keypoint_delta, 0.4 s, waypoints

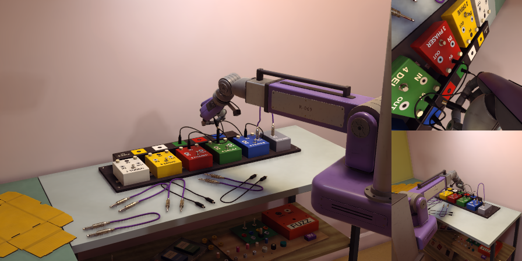R 62 645 1879, 26 66 71, -93 37 0, 0, tips 18 37 104, 19 57 103, 7 33 70, -8 29 64, -17 31 56. Base. Camera 797, -1 34 94, 100 2 0

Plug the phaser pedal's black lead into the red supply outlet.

R459513535498476519488470527t503516490i504486489m500500500r500500499l500500501 B500500500
